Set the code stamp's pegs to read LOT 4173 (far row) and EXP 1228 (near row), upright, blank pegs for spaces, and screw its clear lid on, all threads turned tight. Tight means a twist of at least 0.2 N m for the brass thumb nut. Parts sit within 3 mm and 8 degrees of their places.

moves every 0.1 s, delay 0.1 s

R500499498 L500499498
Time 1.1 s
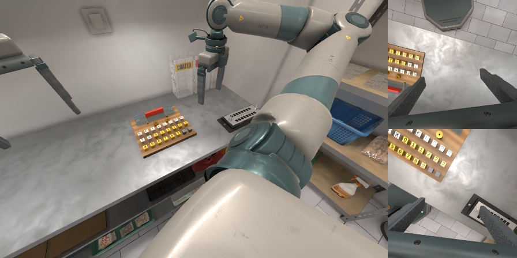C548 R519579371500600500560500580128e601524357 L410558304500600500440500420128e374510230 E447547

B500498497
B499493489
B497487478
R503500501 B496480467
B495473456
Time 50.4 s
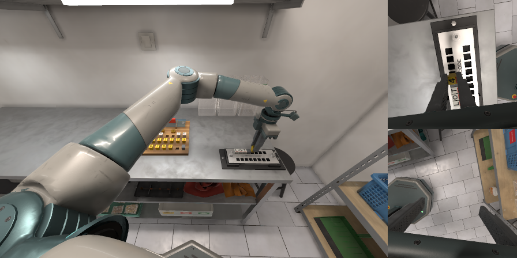C541 R643581242500600500591500459128e647526158 L575623353500600500498500400020e491543354 E524541

L499504500
L499505499
L499506499500500499500
L499506499
L499507500
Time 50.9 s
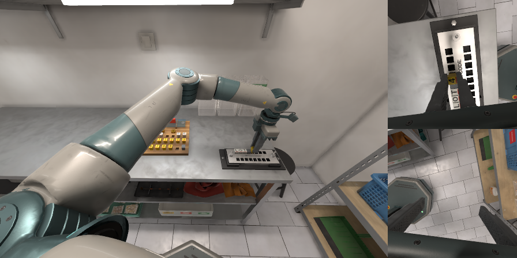C541 R643581242500600500591500459128e647526158 L575626353500600500498500400020e491544354 E524541

L499507500
L499507500
L499507499
L498507499500500500513
L498505499
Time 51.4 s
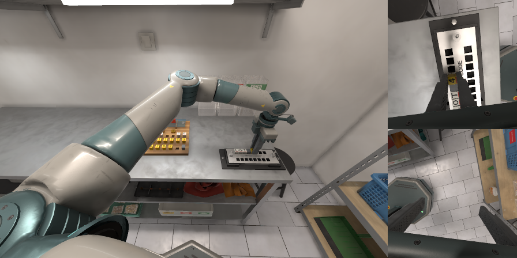C541 R643581242500600500591500459128e647526158 L575629353500600500498500400033e491546354 E524541

hold
hold
hold
L499487500e502490498
L496474500
L481461503
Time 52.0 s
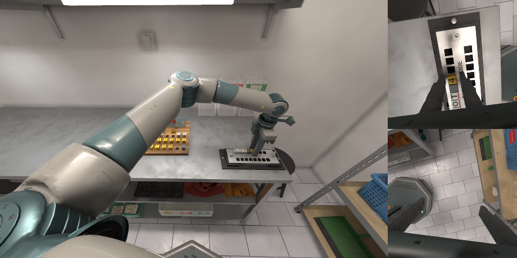C541 R643581242500600500591500459128e647526158 L575628353500600500498500400033e491544354 E524541

L461457505
L440466510
L426479512
L418490513
L415496513
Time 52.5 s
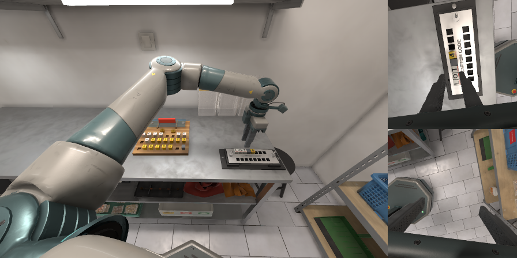C541 R643581242500600500591500459128e647526158 L556615357501600501498501400033e468536360 E524541

L415499513
L414499513e419499503
L414499513e419500498
L413499513e418499492
L413501512500499501500
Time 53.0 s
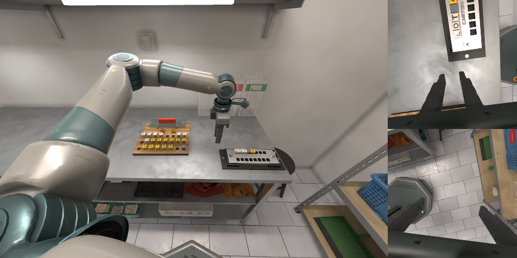C541 R643582242500600500591500459128e647527158 L526615362501600500498501400033e441535362 E524541

L414500513
L414500513
L414501513
L415503512e425512469
L415505513e429511465
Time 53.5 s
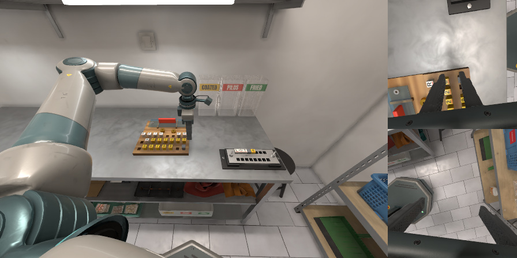C541 R643581242500600500591500459128e647527158 L488615368501600501499501400033e401539352 E524541

L417510512e435513463
L422515512
L438522509
L457524506
L476519503
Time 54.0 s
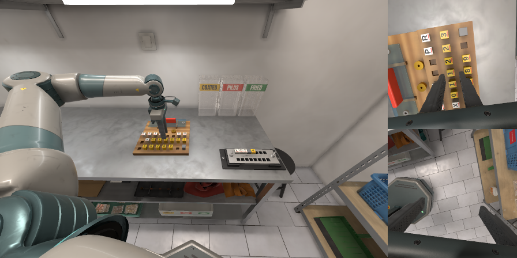C541 R643581242500600500591500459128e648527158 L458621373501600500499500400033e379545339 E524541

hold
hold
hold
hold
hold
L500499499
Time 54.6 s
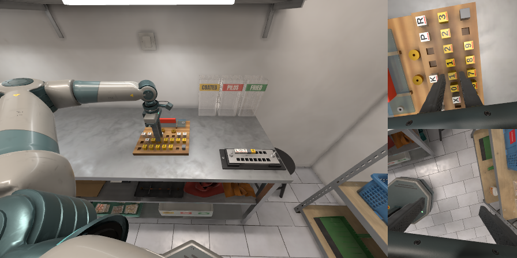C541 R643581242500600500591500459128e648527158 L454625374500600500499500400033e378546338 E524541

L501499499
hold
hold
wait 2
L500505499500499500500
L500511499
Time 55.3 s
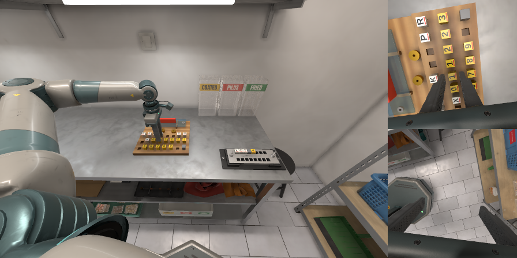C541 R643581242500600500591500459128e648527158 L454625374500600500499500400033e378546338 E524541

L500515499
L500516500
hold
L499506499
hold
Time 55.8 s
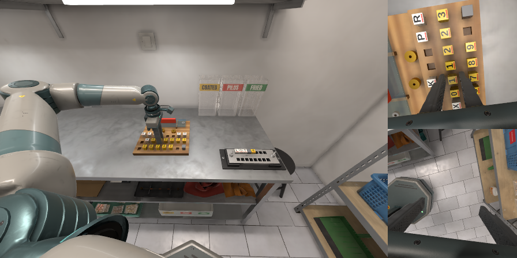C541 R643581242500600500591500459128e648527158 L455630374500600500500500400033e378548338 E524541

L499500499500500500467
hold
hold
hold
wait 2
L500487499
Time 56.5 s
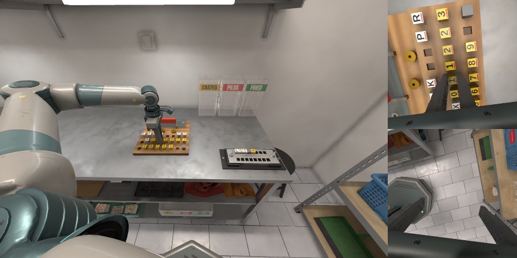C541 R643581242500600500591500459128e648527158 L454630374500600500500500400020e378548338 E524541

L502474499
L515457497e509483506
L531449494e521474514
L552455490
L568468488
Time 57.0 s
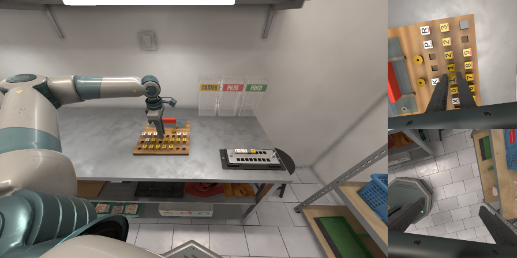C541 R643581242500600500591500459128e648527158 L463616373500600501500501400020e384542342 E524541

L578482487
L583491486e571483536
L584496485500501499500e576487533
L585498485e577487528
L585499485
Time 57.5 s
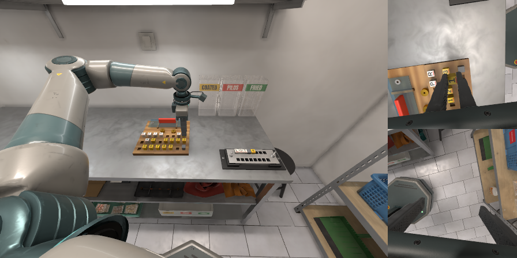C541 R643582242500600500591500459128e648527158 L496611367499600500499500400020e412535356 E524541

L585499485
L584499485
L584499485
L584499485500501499500e585497503
L584500485
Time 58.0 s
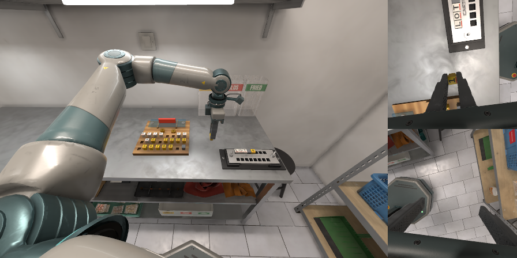C541 R643581242500600500591500459128e647527158 L530611362499600500499500400020e446533362 E524541

L584499485
L584500486
L584501486
L582506486
L573517487
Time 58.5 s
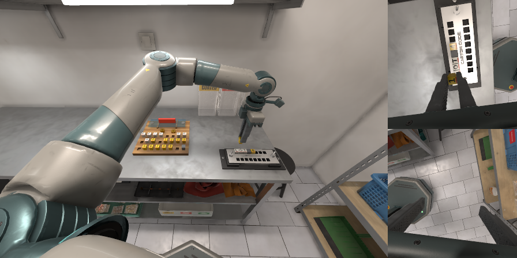C541 R643581242500600500591500459128e647526158 L565612356499600499498499400020e480535357 E524541

L560527490
L538531494
L518528498
L505519500
hold
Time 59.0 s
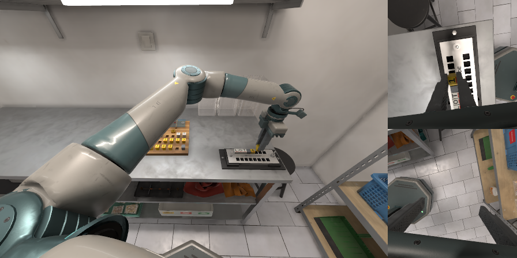C541 R643581242500600500591500459128e647526158 L581622353500600500498500400020e496543351 E524541

hold
hold
hold
hold
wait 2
L497498500
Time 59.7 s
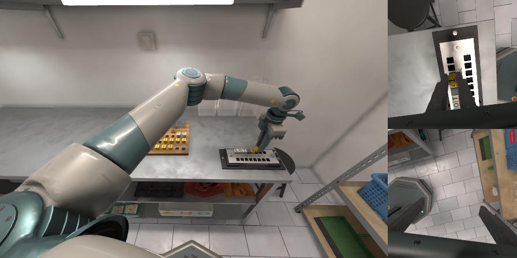C541 R643581242500600500591500459128e647526158 L581624353500600500498500400020e496543351 E524541

hold
hold
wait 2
L499500500
L499502500
L498504499
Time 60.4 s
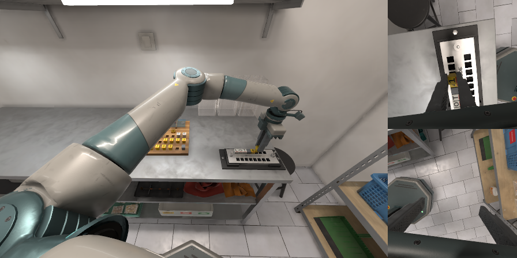C541 R643581242500600500591500459128e647527158 L580624353500600500498500400020e496543351 E524541

L498506499
L498506499
L499507500
L499507500
L499507500
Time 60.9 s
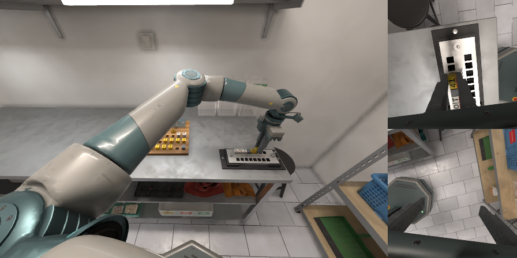C541 R643581242500600500591500459128e647527158 L580627353500600500498500400020e496545352 E524541

L499507499
L499507499
L499507499500500500513
hold
L498502499
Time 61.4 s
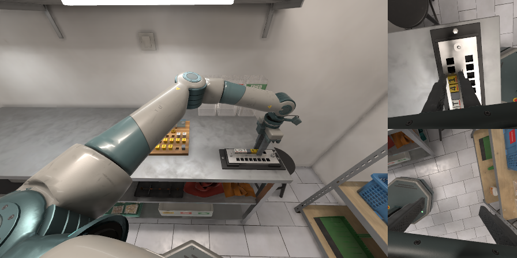C541 R643581242500600500591500459128e647526158 L580630353500600500498500400033e496547352 E524541

hold
hold
L499499500
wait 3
L498486499
L495473500
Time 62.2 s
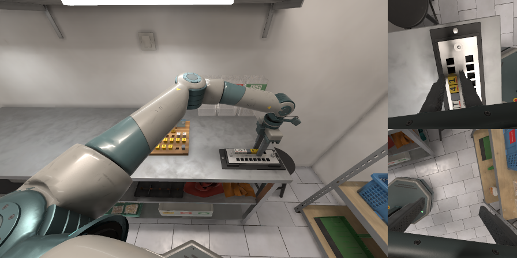C541 R643581242500600500591500459128e647527158 L580630353500600500498500400033e496547352 E524541

L479461501
L458458502e459470514
L437466504e439472520
L422479505e428478521
L415491504
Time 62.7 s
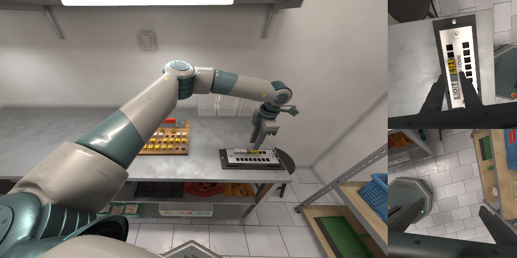C541 R643582242500600500591500459128e647527158 L567617355500600501498501400033e479536357 E524541

L412497504
L411499504
L411499504
L410500504
L410500504e414501495
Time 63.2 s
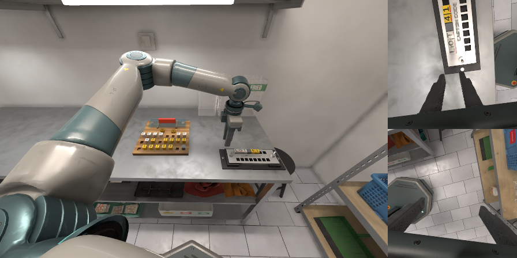C541 R643581242500600500591500459128e647527158 L532615357501600501498501400033e444534362 E524541

L410500505499499500500e415502489
L411500505e414503483
L411500504
L411501504
L411502504500499501500
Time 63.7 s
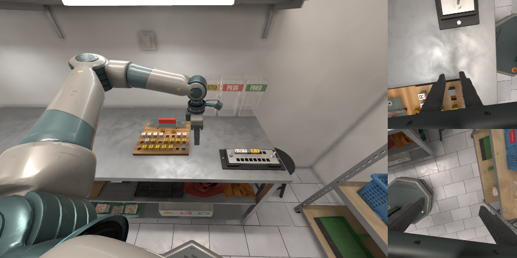C541 R643582242500600500591500459128e648527158 L497615359501600500499500400033e408536355 E524541

L411505505e421515461
L413510505e426517457
L418516504e432519455
L434522502
L454525501
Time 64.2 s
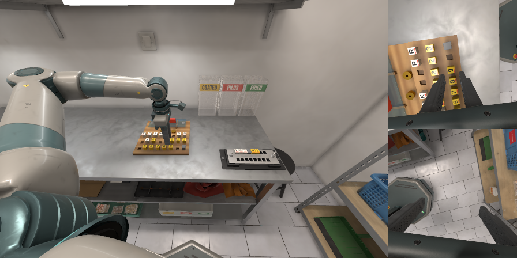C541 R643581242500600500591500459128e648527158 L466618361501600500500500400033e383542341 E524541

L475519500
hold
hold
hold
hold
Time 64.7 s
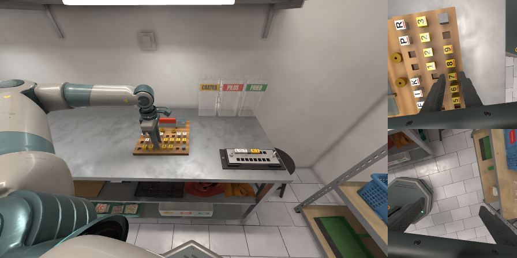C541 R643581242500600500591500459128e648527158 L454625362501600500500500400033e374546334 E524541

hold
hold
L500500500
L501500500
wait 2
L500499499
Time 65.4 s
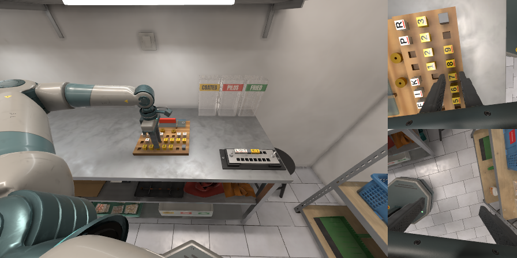C541 R643581242500600500591500459128e648527158 L455625362500600500500500400033e374546335 E524541

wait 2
L499505499
L499510499
L499515499
L499515499
L499511499
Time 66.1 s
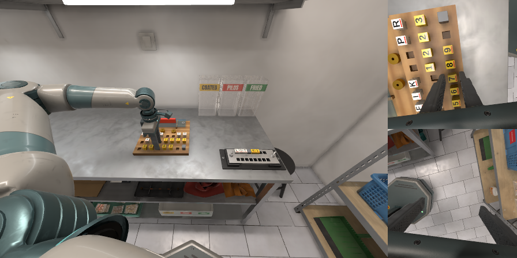C541 R643581242500600500591500459128e648527158 L454629362500600500500500400033e375548335 E524541

hold
L500502499
L500500499500500500467
hold
hold
